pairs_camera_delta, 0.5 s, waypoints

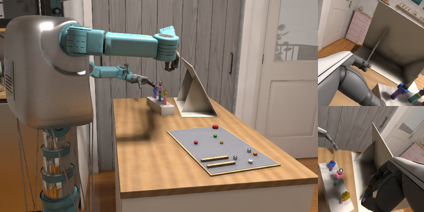R 57 -176 1518, -16 92 35, 58 -20 79, 2, tips 18 34 106, 19 57 108, 7 44 67. L -62 -115 1792, 47 58 -66, -82 2 -57, 96, tips 15 12 123, 21 -106 124, 4 -106 125. Base. Camera 463, 2 -96 -27

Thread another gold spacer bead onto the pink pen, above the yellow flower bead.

R: position x=-10 y=+67 z=+32 rotation rx=+0.4 ry=-4.5 rz=-1.4 grip=-1 thumb thumb_x=-1 thumb_y=+1 thumb_z=-1 index index_x=+0 index_y=-2 index_z=-1 middle middle_x=+0 middle_y=+0 middle_z=+1 | L: position x=+0 y=+0 z=+0 thumb thumb_x=+0 thumb_y=+0 thumb_z=+0 | base forward=-1 left=+0 turn_left=+0.0
